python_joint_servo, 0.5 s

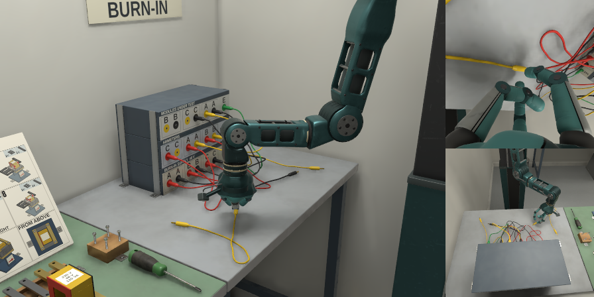R joints -44 4 90 5 -93 103, 352 164 886, 30 -49 -82, 43 -70 57, 28, tips 0 29 106, 16 9 152, -16 9 153. Torso joints 836. Base. Camera -256 1079 1441, 55 -77 -34, -82 -58 -1
arm.servo_j([-0.775, 0.077, 1.563, 0.085, -1.618, 1.801])
arm.gripper.move(0.028)
arm.move_thumb(0.000, 0.029, 0.106)
arm.move_index(0.016, 0.009, 0.152)
arm.move_middle(-0.016, 0.009, 0.153)
torso.move(0.836)
base.move(0.000, 0.000, 0.000)

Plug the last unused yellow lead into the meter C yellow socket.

arm.servo_j([-0.770, 0.087, 1.490, 0.085, -1.553, 1.807])
arm.gripper.move(0.030)
arm.move_index(0.017, 0.010, 0.153)
arm.move_middle(-0.018, 0.010, 0.153)
